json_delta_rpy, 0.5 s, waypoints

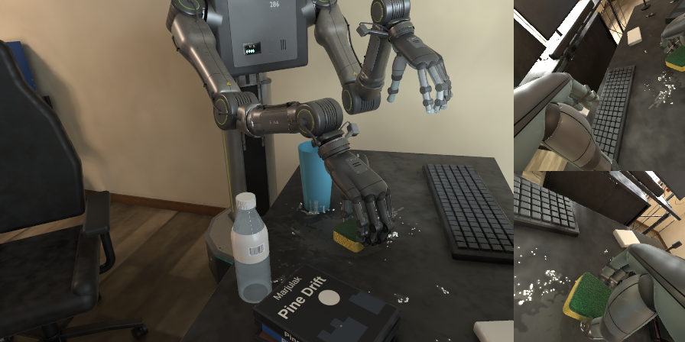R 872 -140 46, 2 -4 -100, 97 23 1, 55, tips 19 18 149, 25 91 149, 5 90 149, -15 87 145, -33 88 130. L 695 138 232, 0 0 -100, -100 0 0, 114, tips 18 13 147, 25 -124 148, 5 -124 149, -15 -125 145, -33 -123 122. Camera 1369 -561 471, -85 34 -41, 40 91 -8

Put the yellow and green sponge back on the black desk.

{"right": {"position": {"x": 1.1, "y": -0.2, "z": -0.3}, "rotation": {"roll": -0.3, "pitch": -0.2, "yaw": -0.6}, "grip": 0.35, "thumb": {"thumb_x": -0.8, "thumb_y": 4.9, "thumb_z": -0.6}, "index": {"index_x": 0.1, "index_y": -1.1, "index_z": -0.1}, "middle": {"middle_x": 0.0, "middle_y": -0.6, "middle_z": -0.1}, "ring": {"ring_x": 0.2, "ring_y": -1.6, "ring_z": -0.3}, "little": {"little_x": 0.1, "little_y": 0.6, "little_z": 0.0}}, "left": {"position": {"x": -0.2, "y": -0.3, "z": 0.2}, "rotation": {"roll": 0.0, "pitch": -0.1, "yaw": 0.0}}}
